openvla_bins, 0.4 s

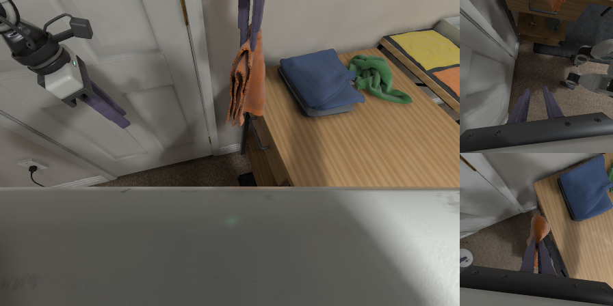R 40 -236 362, 3 35 94, 96 24 -12, 8. L -293 -95 460, 17 42 89, 52 73 -44, 34. Base. Head 0 63. Camera 1323, 0 -45 -89

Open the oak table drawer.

144 129 127 128 137 147 10 151 128 146 108 133 79 67 128 128 128 128 128
